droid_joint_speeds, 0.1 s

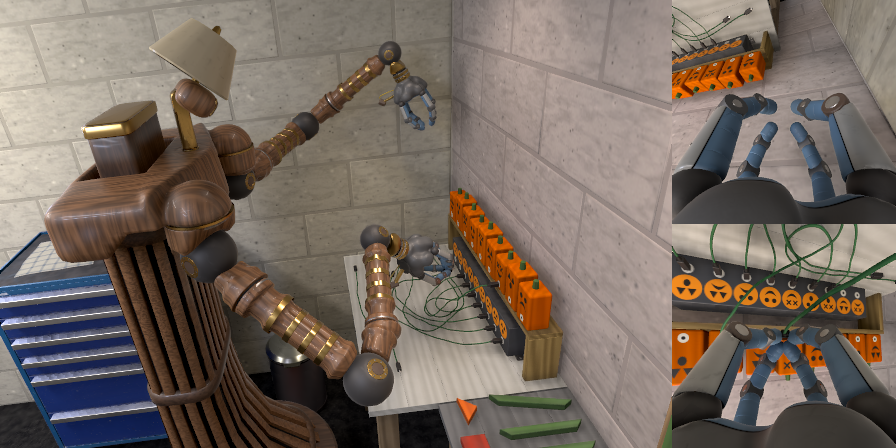R joints 38 58 -88 127 15 -84 15, 705 17 188, 77 25 -58, 18 79 58, 3, tips 0 -17 176, 17 3 176, 3 6 170, -8 -4 171. L joints 63 93 -54 80 85 -100 -43, 771 535 498, 42 -11 -90, -45 84 -31, 34, tips 0 27 179, 27 0 178, 0 -27 179, -27 0 179. Torso joints 309. Base. Camera 364 -1204 986, 2 90 -44, 99 -7 -10

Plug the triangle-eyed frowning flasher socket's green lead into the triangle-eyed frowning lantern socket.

[-0.18, 0.00, 0.16, -0.37, -0.16, -0.11, 0.16, 1.00, 0.000, 0.000, 0.000, 0.010, -0.005, 0.006, -0.004, 0.004, 0.009, 0.000, 0.000, 0.000, 0.01, -0.01, 0.00, 0.01, 0.00, 0.00, 0.00, 0.82, 0.000, 0.000, 0.000, 0.000, 0.000, 0.000, 0.000, 0.000, 0.000, 0.000, 0.000, 0.000, 0.006, 0.000, 0.000, 0.00]
